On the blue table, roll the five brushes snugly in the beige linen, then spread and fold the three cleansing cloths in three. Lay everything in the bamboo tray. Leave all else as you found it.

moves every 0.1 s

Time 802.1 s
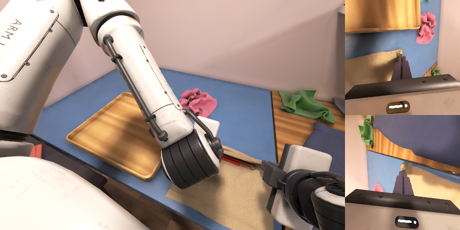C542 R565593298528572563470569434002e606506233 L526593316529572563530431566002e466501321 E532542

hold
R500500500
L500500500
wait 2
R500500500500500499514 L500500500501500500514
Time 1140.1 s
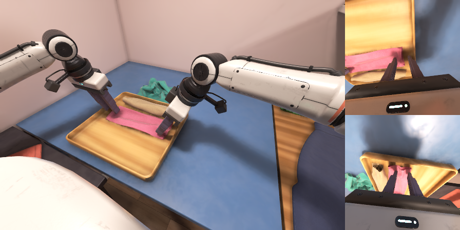C542 R492593334457588520458500409036e572529266 L440594359514596522409504542040e379548292 E532542

R503490498 L499490500
R502492499 L499491500
R501494499 L500494499
hold
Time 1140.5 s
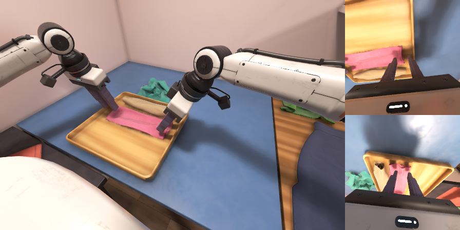C542 R493590333457588520458500409036e573527265 L440590359514596522409504542040e380547293 E532542

hold
hold
R504494497 L502496502500499501500
R509487494 L504490504500499501496
R516479491e516487492 L507484506501498501500
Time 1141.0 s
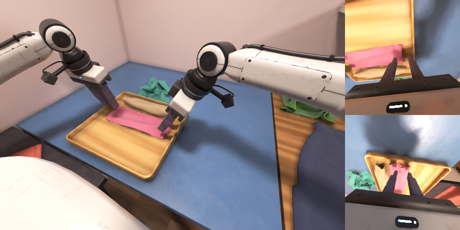C542 R495587332458588520458501409036e575526264 L441588360513597522409503541040e380545295 E532542

R521475487e521483488 L510481509501497502494
R527475484e527485484 L515482511501496502500
R532478482500500501504e531489481 L520485512501495501500
R536483481e534494478 L525490513501494501500
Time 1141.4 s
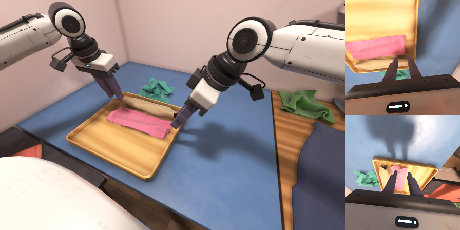C542 R506576325457588521458501409036e587519257 L448581364510597524407500536034e385536302 E532542

R539489481500500501507e535499476 L528494513500494500500
R541493481500500502500e535502474 L531498514500494500500
R541495480500499502503e533503472 L532500514501493500500
R542496480 L533500514501493499500
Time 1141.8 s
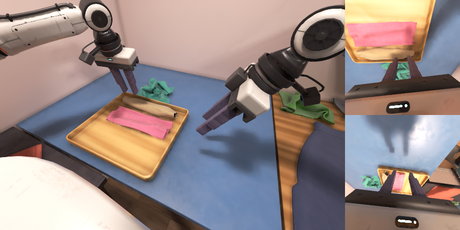C542 R524572317455587522458501409046e603519245 L461579370506597525403499526034e395525311 E532542

R542496481500500501503 L533500514501493499500
R542496481500500502500 L532500514501493499500
R541496481500500502500e524507467 L531501513501494499500e529484514
R539497482500500502500e520505468 L527505512501495500500
